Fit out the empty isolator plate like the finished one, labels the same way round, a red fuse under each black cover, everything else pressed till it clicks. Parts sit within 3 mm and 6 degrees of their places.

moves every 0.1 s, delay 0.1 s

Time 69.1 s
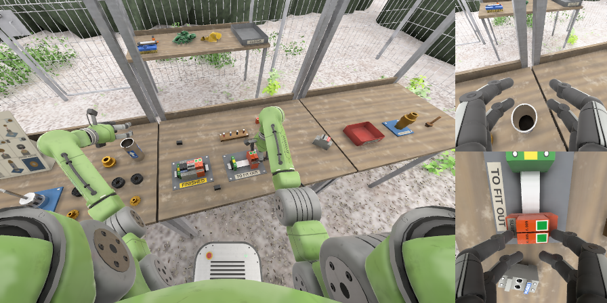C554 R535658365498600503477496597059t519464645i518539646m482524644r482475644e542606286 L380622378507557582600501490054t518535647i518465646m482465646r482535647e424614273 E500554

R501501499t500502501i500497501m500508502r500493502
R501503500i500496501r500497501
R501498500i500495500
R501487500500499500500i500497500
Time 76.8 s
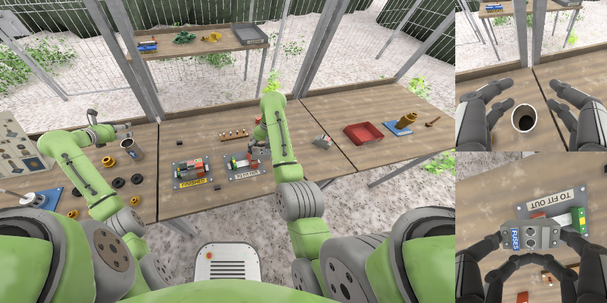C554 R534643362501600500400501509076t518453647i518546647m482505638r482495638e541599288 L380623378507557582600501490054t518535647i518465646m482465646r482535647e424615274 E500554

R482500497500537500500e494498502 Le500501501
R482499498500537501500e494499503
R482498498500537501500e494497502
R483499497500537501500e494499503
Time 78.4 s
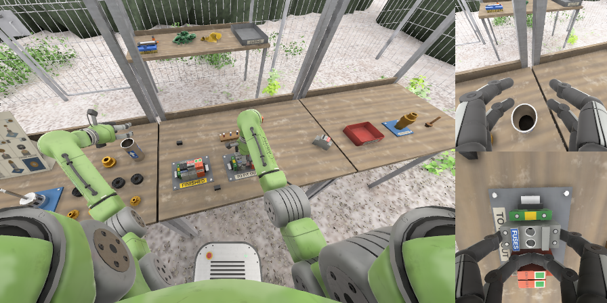C554 R516661361499600500477500597076t518453647i518546647m482505638r482495638e536606287 L380623378507557582600501490054t518535647i518465646m482465646r482535647e424615274 E500554

R499501499500500499500
R498503498500501498500
R498503498
hold
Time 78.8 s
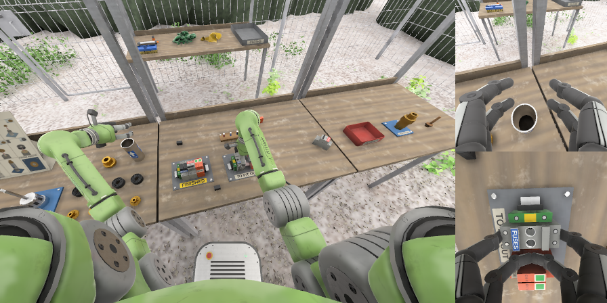C554 R515662361501600499478501597076t518453647i518546647m482505638r482495638e535606287 L380623378507557582600501490054t518535647i518465646m482465646r482535647e424615274 E500554

R501500499
R501502499
R501505499
R501505499
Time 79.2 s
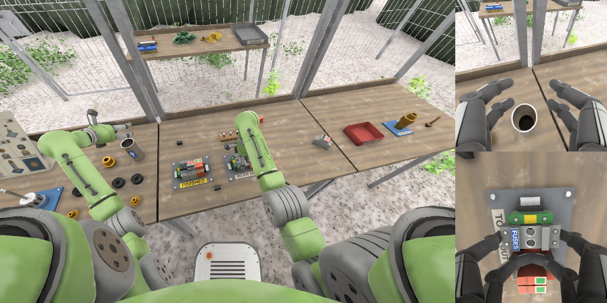C554 R515663361501600499478501597076t518453647i518546647m482505638r482495638e535607287 L380623378507557582600501490054t518535647i518465646m482465646r482535647e424615274 E500554

R501505499
R501505498
R501507498
R502510498
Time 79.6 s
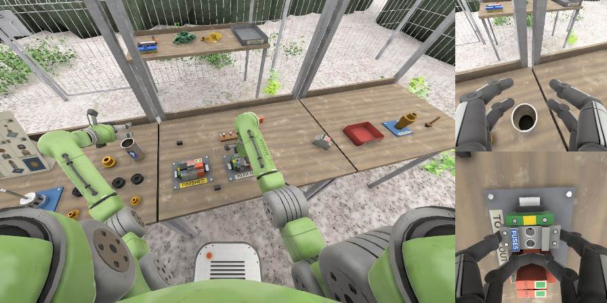C554 R515664361500600500478500597076t518453647i518545647m482505638r482495638e535607287 L380623378507557582600501490054t518535647i518465646m482465646r482535647e424615274 E500554

R502511497
R502513497i500429460
R502515497
R502516496t500558478i500430464m500470478r500530478
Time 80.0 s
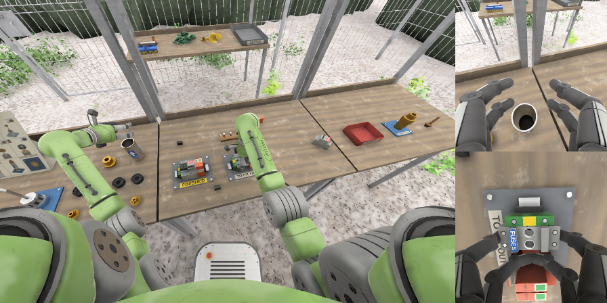C554 R515665362500600500478500597076t518452646i518544644m482505638r482495638e535608288 L380623378507557582600501490054t518535647i518465646m482465646r482535647e424615275 E500554

R503518495t500558479i500432465m500471479r500529479
R503519495t500556481i500432467m500472480r500528480
R503520495t500553484i500434471m500475483r500526483
R503522495t500550486i500436473m500477485r500523485
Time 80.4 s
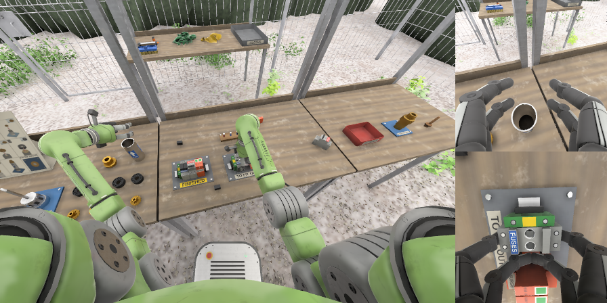C554 R515666362499600501478499597076t518453644i518545644m482505638r482495638e535609288 L380623378507557582600501490054t518535647i518465646m482465646r482535647e424615275 E500554

R503521495t500549487i500437475m500478486r500522486
R503519495t500548488i500438476m500480487r500521487
R503518494t500547489i500439478m500480488r500520488
Ri500440478m500481488
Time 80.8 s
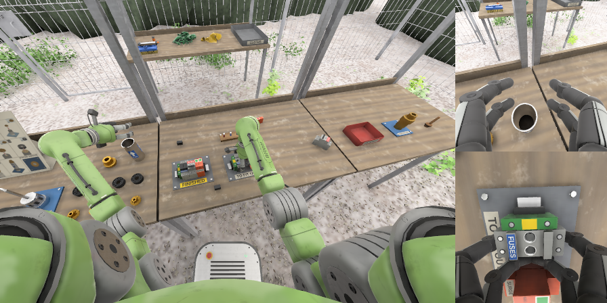C554 R515669362499600501478499597076t518453644i518545644m482505638r482495639e535610287 L380623378507557582600501490054t518535647i518465646m482465646r482535647e424615275 E500554

Rt500546489r500519488
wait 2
R502508497499500499500
R501501498500500499500t500535494i500452488m500486492r500515492
R501500499t500512500i500482500m500495498r500505498
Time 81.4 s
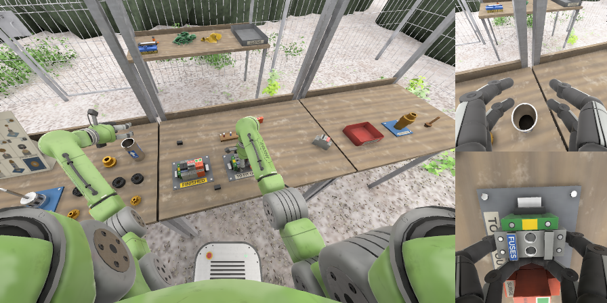C554 R515668362498600500478499597076t518453644i518546645m482505639r482495639e535609287 L380623378507557582600501490054t518535647i518465646m482465646r482535647e424615275 E500554

Rt500499499i500499500m500500501r500499500
Rt500499499i500501500m500501500
Rt500499500i500501500m500501500r500499500
Rt500499500i500501500m500502499r500499500
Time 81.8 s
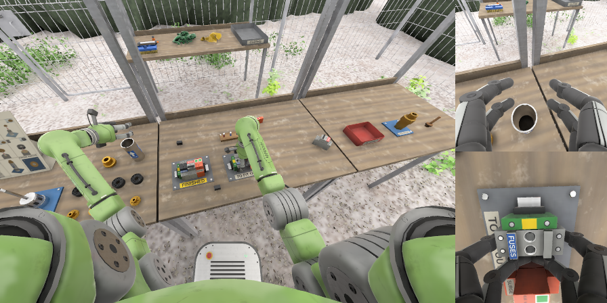C554 R515668361499600501478499597081t518451644i518548645m482506640r482493640e535609286 L380623378507557581600501490054t518535647i518465646m482465646r482535647e424615274 E500554

Rt500496501i500504501m500508502r500492502
Rt500491501i500510500m500524505r500476505
Rt500487502i500515501m500537507r500463507
Rt500492502i500510501m500538505r500462505
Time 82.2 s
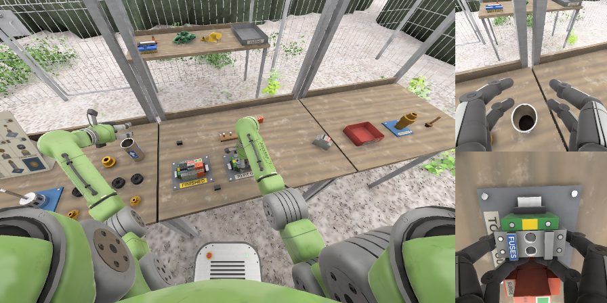C554 R515669361500600501478499597090t518446645i518552646m482515642r482485642e535610286 L380623378507557582600501490054t518535647i518465646m482465646r482535647e424615274 E500554

Rt500498501i500503501m500527502
Rt500503501i500497500r500486500
Rt500504500i500495500
Rt500505500i500495500m500503500r500497500
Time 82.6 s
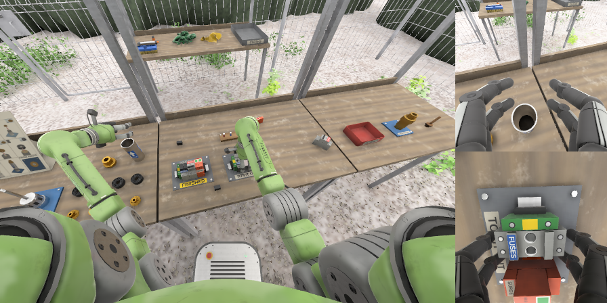C554 R515669361500600501478499597105t518439646i518561647m482552647r482449647e535610286 L380623378507557582600501490054t518535647i518465646m482465646r482535647e424615274 E500554

Rt500505500i500495500
Rm500501500
R501498499i500498500
R501489499
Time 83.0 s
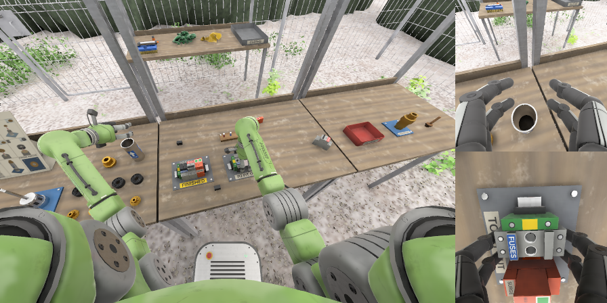C554 R515669361500600501478499597093t518445647i518555646m482554647r482446647e535610286 L380623378507557582600501490054t518535647i518465646m482465646r482535647e424615274 E500554

R501478499t500502500i500497500m500498500r500502500
R500464499t500507500i500491500m500492500r500507500
R501453500500501501500t500511500i500488500m500489500r500511500
R502447508499505505500t500510500i500488500m500489500r500511500
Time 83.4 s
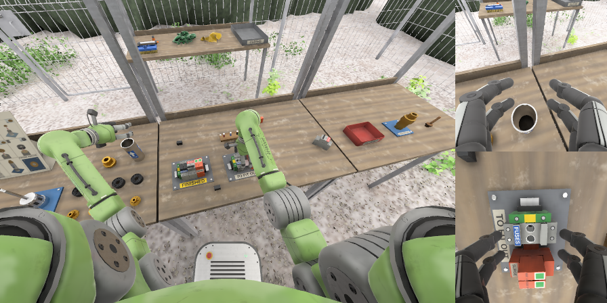C554 R515655361499600501478499598080t518452647i518548646m482548647r482452647e535603286 L380623378507557582600501490054t518535647i518465646m482465646r482535647e424615274 E500554

R504450518498510510500t500507500i500488500m500488500r500511500
R505466528498515514500t500504500i500488500m500488500r500512500e508481528 Le500499501
R506484533498519517500t500504500i500488500m500488500r500512500e512492528
R507495535499520519500t500507500i500488500m500488500r500512500e514498523
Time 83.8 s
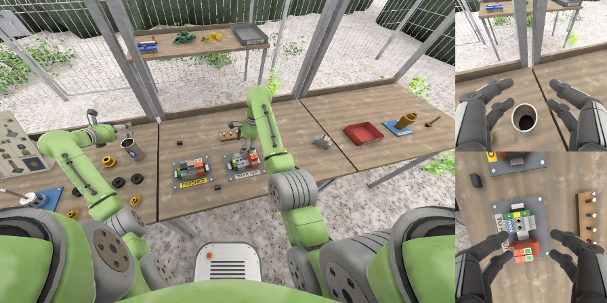C554 R516640371481598500498499600058t518459647i518534647m482535647r482465647e538594296 L380622378507557582600501490054t518535647i518465646m482465646r482535647e424614274 E500554

R506498535501520519500t500511500i500488500m500488500r500512500e516501519 Le501497500
R506500534503520519500t500512500i500490500m500489500r500511500
R505500533505521518500t500512500i500495500m500494500r500506500
R505502533506521518500t500505500i500499500m500498500
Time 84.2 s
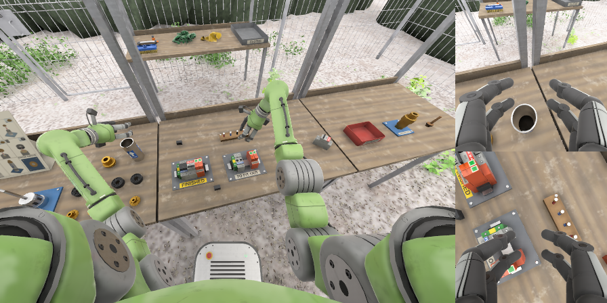C554 R517639384460591509523500597036t518471647i518523647m482523647r482477647e543594302 L380622378507557582600501490054t518535647i518465646m482465646r482535647e424613273 E500554

R505502534508520518500t500512496i500481493m500481493r500520493
R505502534509520517500t500502500i500498500m500498500r500502500
R505502534510520517500t500505499i500493498m500492498r500508498
R504504533511521516500t500517494i500481491m500481491r500519491
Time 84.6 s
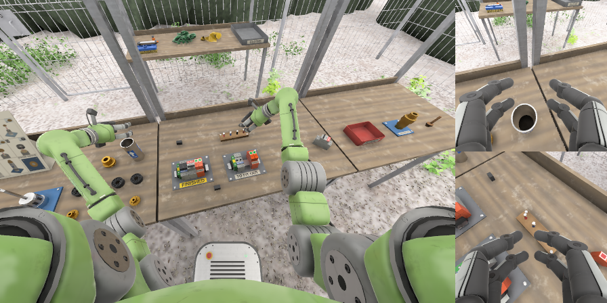C554 R519639400445578531550500587018t518479645i518514644m482514645r482486645e548598303 L380622378507557582600501490054t518535647i518465646m482465646r482535647e424613273 E500554

R504509531512520515500t500501501i500506502m500506501r500494501
R503522525511517511500
R503534518508512508500i500516506m500514505
R501536509505507504500r500493502
